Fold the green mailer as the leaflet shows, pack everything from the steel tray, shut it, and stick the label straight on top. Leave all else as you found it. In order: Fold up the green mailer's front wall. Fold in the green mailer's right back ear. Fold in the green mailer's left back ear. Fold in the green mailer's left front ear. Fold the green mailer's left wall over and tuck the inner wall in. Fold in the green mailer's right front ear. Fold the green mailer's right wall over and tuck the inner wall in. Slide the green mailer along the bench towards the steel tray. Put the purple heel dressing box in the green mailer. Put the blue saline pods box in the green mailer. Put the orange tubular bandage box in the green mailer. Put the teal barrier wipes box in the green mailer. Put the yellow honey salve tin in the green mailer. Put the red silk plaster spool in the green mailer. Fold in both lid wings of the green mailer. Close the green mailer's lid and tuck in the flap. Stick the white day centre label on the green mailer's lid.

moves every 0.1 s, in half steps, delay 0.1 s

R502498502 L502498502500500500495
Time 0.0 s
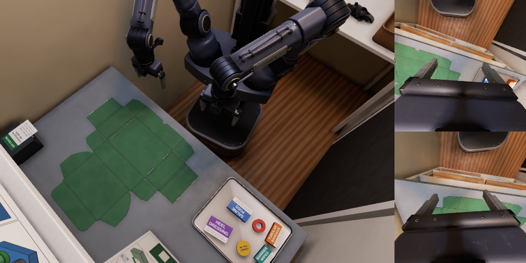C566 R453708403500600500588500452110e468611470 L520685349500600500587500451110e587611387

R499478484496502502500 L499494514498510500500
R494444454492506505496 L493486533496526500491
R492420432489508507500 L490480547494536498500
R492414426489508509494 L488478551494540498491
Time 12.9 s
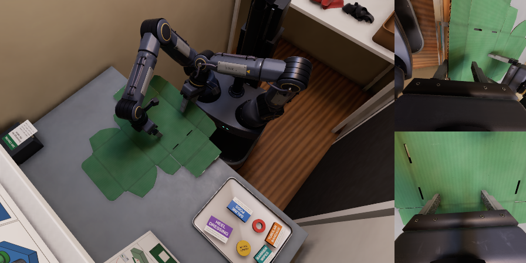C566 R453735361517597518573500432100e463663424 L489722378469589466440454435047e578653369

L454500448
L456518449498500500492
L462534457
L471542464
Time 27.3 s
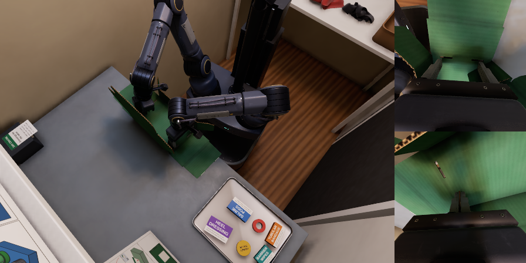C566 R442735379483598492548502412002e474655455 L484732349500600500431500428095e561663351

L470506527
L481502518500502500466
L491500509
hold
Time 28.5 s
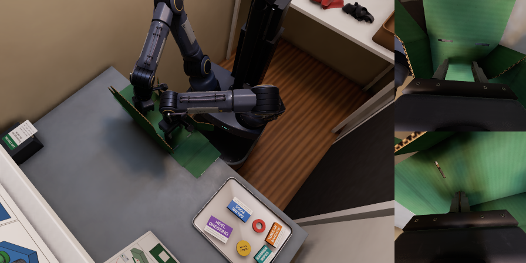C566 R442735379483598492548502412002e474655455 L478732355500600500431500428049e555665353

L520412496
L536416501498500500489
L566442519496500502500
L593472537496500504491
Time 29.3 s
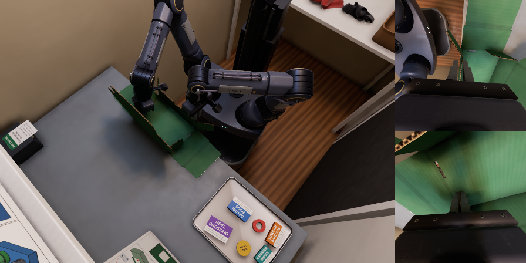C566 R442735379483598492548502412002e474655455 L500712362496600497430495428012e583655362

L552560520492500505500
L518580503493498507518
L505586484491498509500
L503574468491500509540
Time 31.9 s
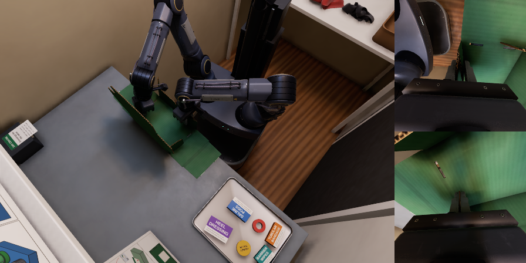C566 R442735379483598492548502412002e474655455 L491731367500600500431500428019e567659358

hold
hold
L500500500500500500524
hold
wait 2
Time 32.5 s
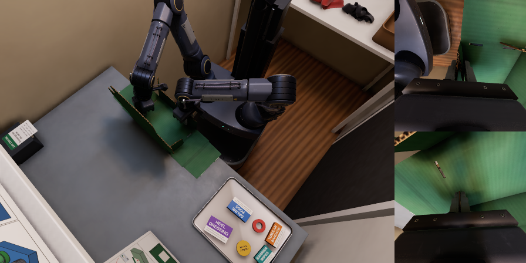C566 R442735379483598492548502412002e474655455 L491731367500600500431499428023e567659358

hold
hold
L503500494500500500518
L512498481
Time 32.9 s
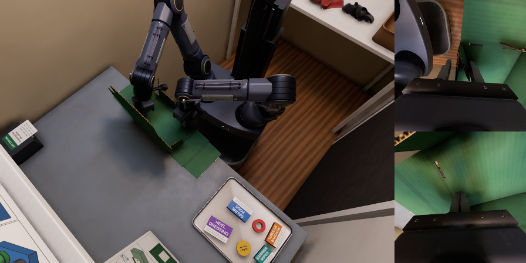C566 R442735379483598492548502412002e474655455 L491731367500600500431499428043e567659358

L527498464
L540498455500502498497
L552498448500494500477
L562498445498482504500
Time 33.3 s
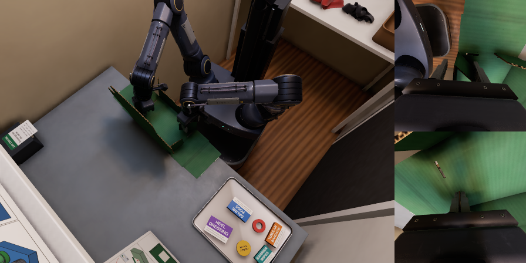C566 R442735379483598492548502412002e474655455 L495731362499600500431499428061e573658357

L566496446495462510467
L563496455491440517500
L554496468492428523473
L545498480496422526500
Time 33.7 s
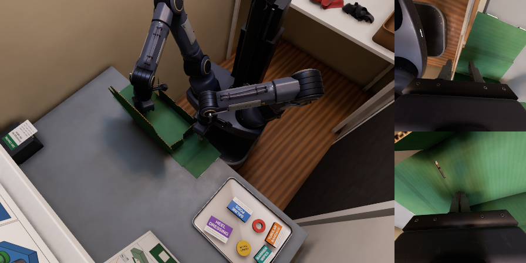C566 R442735379483598492548502412002e474655455 L509730350493600496452493413034e589655361

L537498489498422530494
L532500493501424532500
L532500495501422534494
L532500497501422534500
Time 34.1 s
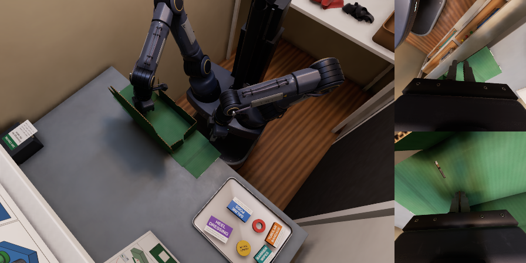C566 R442735379483598492548502412002e474655455 L518730347477596485508487401015e606655371

L534498495499422534500
L534498495499422536500
L526500496500440528500
L512500497501468514500
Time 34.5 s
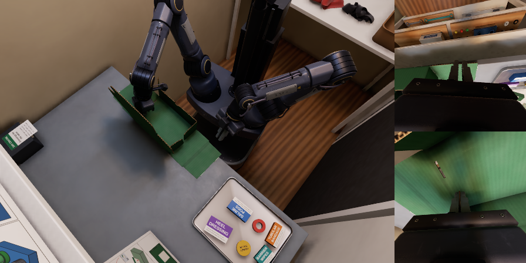C566 R442735379483598492548502412002e474655455 L525730346466588468562495421008e619658381

L502500498
hold
hold
L481490540500502500500
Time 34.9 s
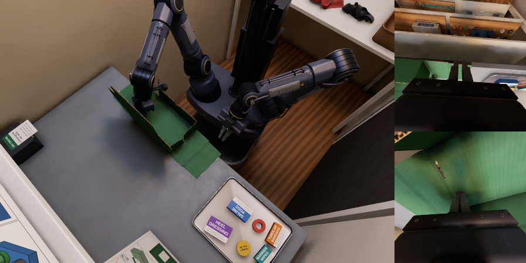C566 R442735379483598492548502412002e474655455 L527730346465586464572500431008e621659383

L462480579
L446478595500502498500
L437482587
L426486578502502500500
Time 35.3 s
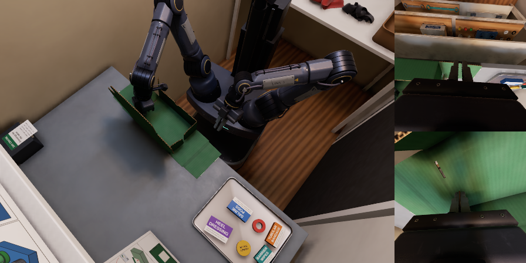C566 R442735379483598492548502412002e474655455 L521726359465586464572500430008e617657379

L421490563
L428496524
L441500487
L451500466
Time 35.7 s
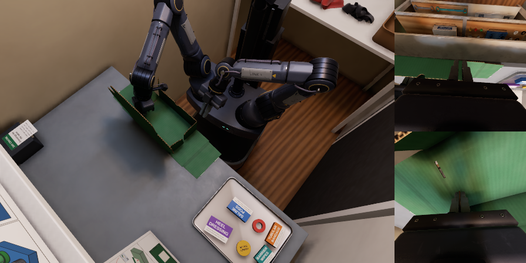C566 R442735379483598492548502412002e474655455 L505724371465587464571500430008e598654368

L455500464
L470500474
L495500492
L535500507
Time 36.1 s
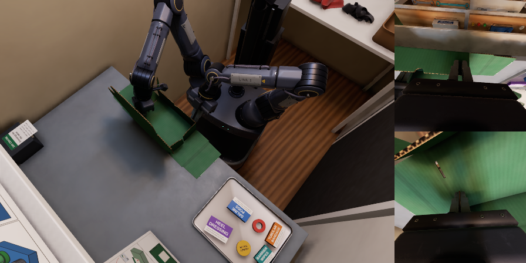C566 R442735379483598492548502412002e474655455 L497724365465587465571500430008e590654365

L569502510
L579506486
L572514454
L565518433
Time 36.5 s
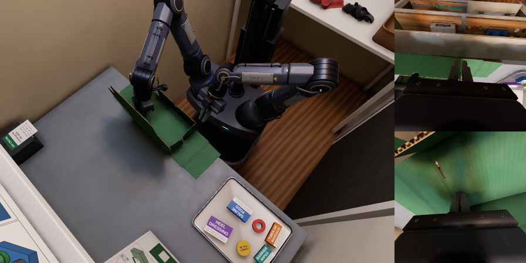C566 R442735379483598492548501412002e474655455 L508725364464586464571500430008e603655370

L558518429
L558518425
L555516431
L534510455
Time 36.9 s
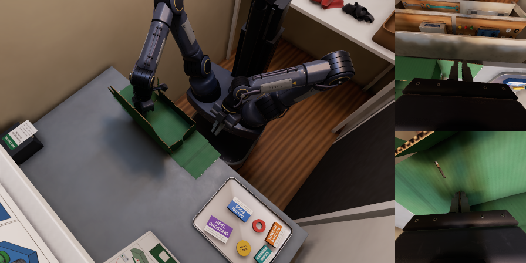C566 R442735379483598492548502412002e474655455 L521728350464587465571501430008e617657380

L513504483
hold
hold
hold
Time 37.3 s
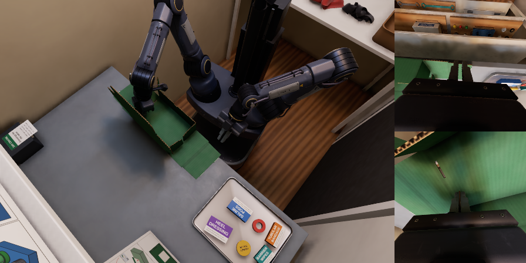C566 R442735379483598492548502412002e474655455 L526730344465587465571500430008e620658383

hold
L496500500
hold
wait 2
L493530493496500502500
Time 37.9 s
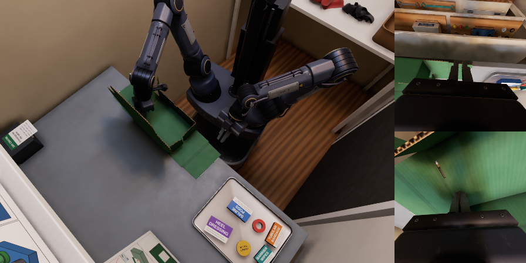C566 R442735379483598492548502412002e474655455 L526730345465587465571500430008e619658383

L489558487493500507500
L484572481491502509500
L480558480493502509500
L474528474
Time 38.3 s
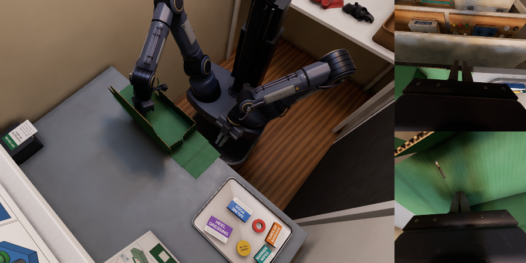C566 R442735379483598492548502412002e474655455 L524737343462584462571500430008e615657380

L470492472498500502500
L474460482
L481444493
L480438502
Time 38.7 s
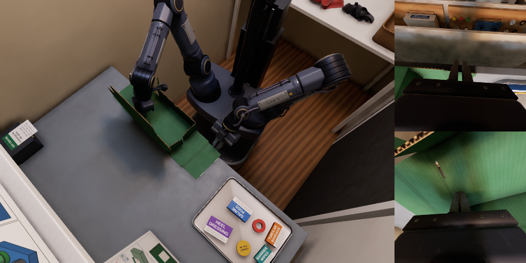C566 R442735379483598492547502412002e474655455 L519740337460582460571500429008e610656375

L474440506
L473440512
L471440516502500498506
L473442518504500498500
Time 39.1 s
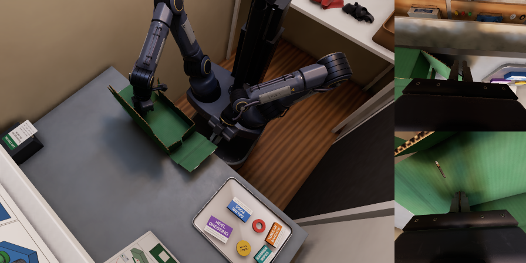C566 R441735379483598492546501411002e474655455 L515727338460582460571500429008e612656376

L474442522504500496513
L476444524504500496500
L472444526504500496513
L468448527506500496500
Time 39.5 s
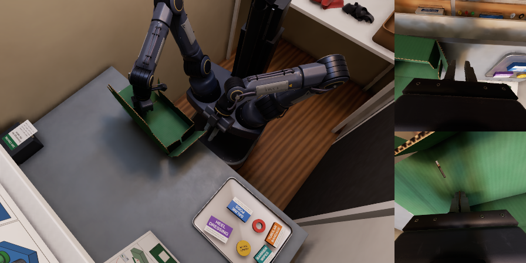C566 R441735379484598491546500411002e474655455 L510716343462584462571500429021e609656373

L464454527506500496515
L456468526
L446482524500500500511
L441500513
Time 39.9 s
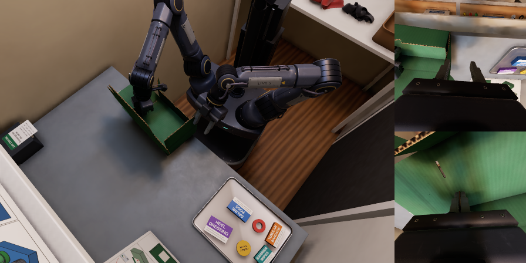C566 R441735379484598492546500411002e474655455 L503707348465587465571500429048e601655368

L434518505500500502505
L442532497
L447540490500500502503
L453544486
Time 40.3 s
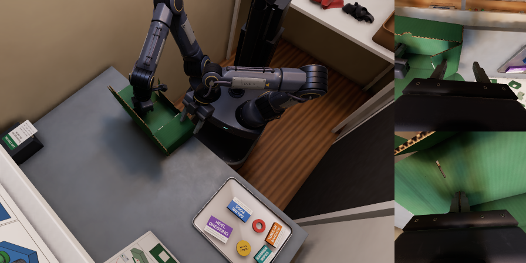C566 R441735379483598493546502411002e474655455 L492709349465587464571499429063e590655363

L457546483
L462546477
L468544473500500500493
L475546470e470514476
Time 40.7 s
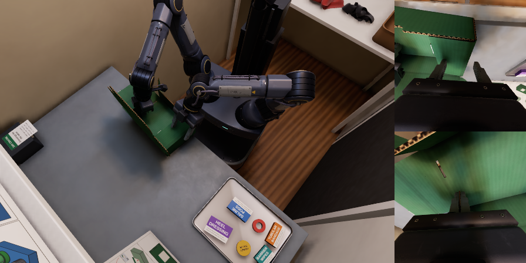C566 R441735379482598493546502411002e474655455 L482718346464587465570500429066e580656359

L482550473500498500480e474512478
L490556475e478510482
L496552480498500500471
L503532484
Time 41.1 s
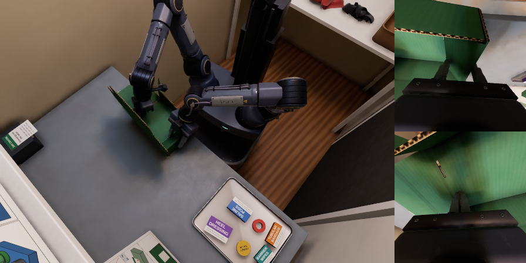C566 R441735379482598493546502411002e474655455 L478728341464587465571501429046e575659354

L507506487498500500484
L507494489
L505494492500498498490
L503504494
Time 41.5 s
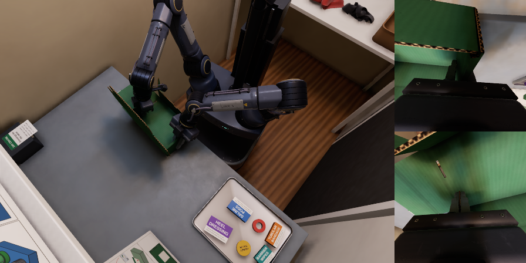C566 R441735379483598492546501411002e474655455 L479731339463586466570501429018e575659353

L500516498
L500516498
hold
R500500500500500500500 L500500500500500500500
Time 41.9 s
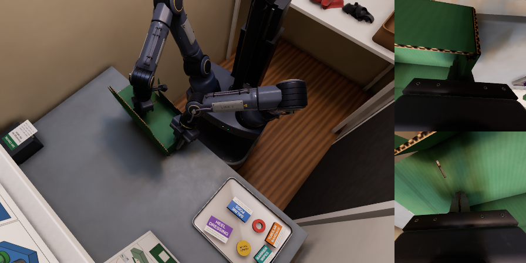C566 R441735379482598493546502411002e474655455 L479732338464586465570501429012e575659353

hold
hold
hold
hold
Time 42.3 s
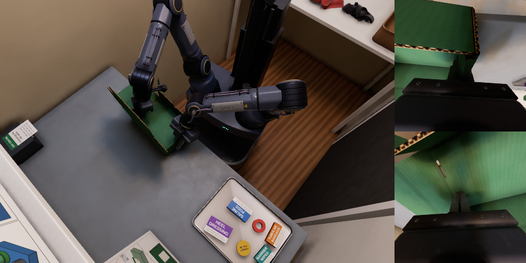C566 R441735379483598494546502411002e474656454 L479732338463587466570501429012e575659353

R502512502496496498500 L500502502498498498500
R504522504494494497500 L502506504498498498494
R504524504 L502506504498498498494
L500506504498498498494
L498506504498498500495
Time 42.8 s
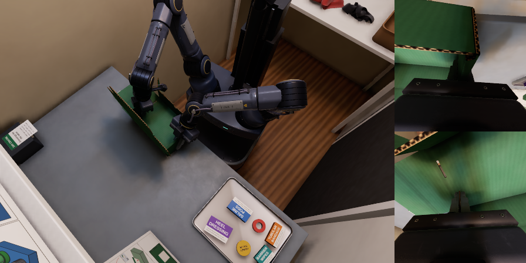C566 R441735379483598492547501412002e474655455 L479732338464587465570500429010e575659353

L498506502498498500495
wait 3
R500500500500500500500
hold
hold
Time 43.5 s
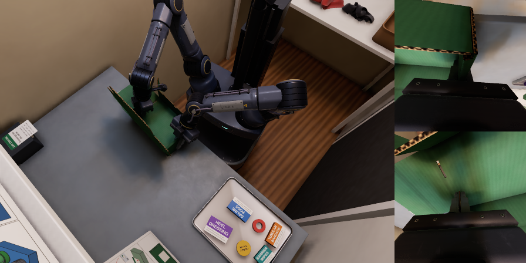C566 R441735379482598492547502412002e474655455 L479732338464587465570500428009e575659353

hold
R500498502500500500500
hold
hold
hold
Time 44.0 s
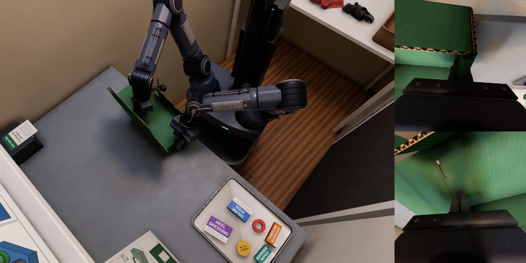C566 R440735379483598494547502412002e474655454 L479732338464587465570500428009e575659354

hold
R502500500498500500510 L502514502500496500507
R502500500498500500507 L502522500
L502528500
L502532500498496500507
L502530500498496500507
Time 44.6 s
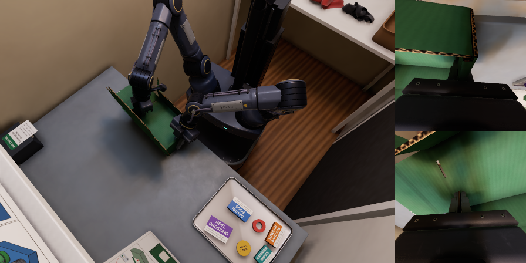C566 R440735379483598493547502412011e474655454 L479733338464587465570500429010e575659353

L502528500498498500510
L502526498494498497507
L503524494488498495500
L503522494484498495500
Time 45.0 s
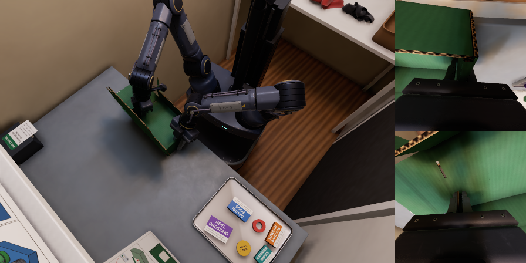C566 R441735379483598493547502412008e474655454 L480734338467588466570498429020e574659353

L502520494486498497500
L498516500496498504497
L494512502503498512500
L496510500503496512497
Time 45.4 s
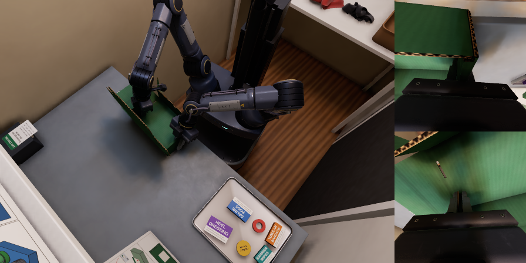C566 R441735379483598493547502412008e474655454 L480734338468588465570497429014e573659353

hold
L500512498496498502497
hold
hold
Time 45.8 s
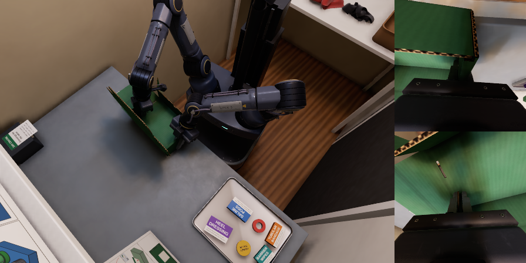C566 R441735379483598493547502412008e474655455 L479733339465587466570500429010e574659353

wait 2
R500500500500500500505 L500512498496498502495
L500512498496498502495
L500512498496498502495
hold
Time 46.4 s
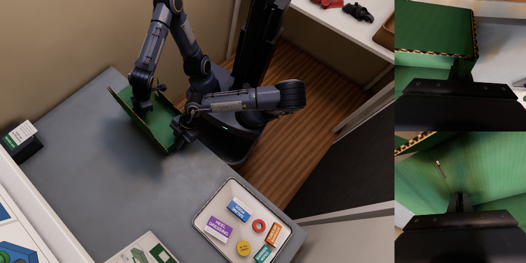C566 R441735379483598493547502412013e474655454 L479733338466587466570500429009e574659353

R505492494488498505528
R510480481473498514500
R516468471466494521525
R519462462474490522500
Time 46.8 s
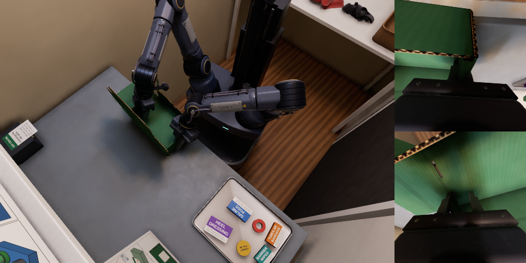C566 R442733376477595481548494413048e476655458 L479733338466587466570500429009e574659353

R522464454486482519503
R526476450499474514500
R524486448505472512500
R516496451507476509500
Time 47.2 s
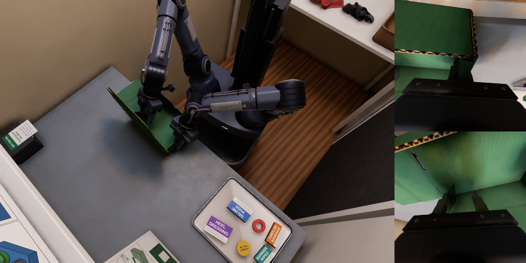C566 R446727368469590470559493420056e477655461 L479733338466587466570500429009e574659353

R507500463505482508492
R503502482
hold
hold
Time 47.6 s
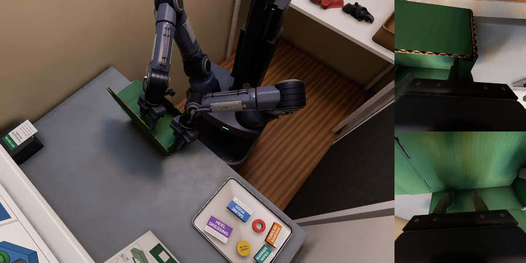C566 R448727360468590469569500428056e475655454 L479733338466587466571500429009e574659353

hold
hold
R501486512502500496488
R504464528507500491500
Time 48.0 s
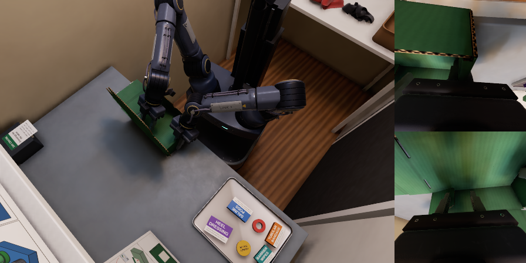C566 R448727361469590469569500428041e475655454 L479733338466587466570500429009e574659353

R506448548513500487488
R508442568519500482500
R511448585520500480493
R520460603520500480500
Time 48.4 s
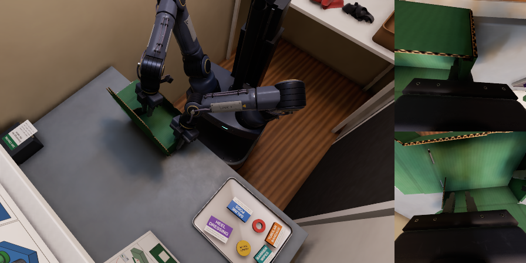C566 R449716372478595478569499428018e476655460 L479733338466588466570500429009e574659353

R533474614517500483493
R544490617513500485500
R552498618513500487500
R554504618513500489500
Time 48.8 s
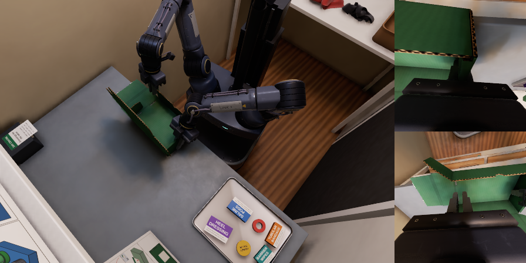C566 R456712394489599488569499428010e482657474 L479733338466588466570500429009e574659353

R546526601511500489500
R532560570511500489500
R505578542511500489503
R468568523509500491500
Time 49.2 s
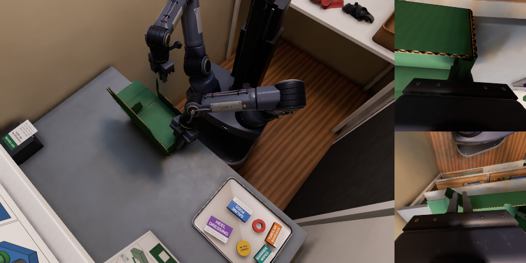C566 R464720412497600496569499428010e490663489 L479733338466588466570500429009e574659353

R434546505
R415522487
R416506459502500500496
R432500431
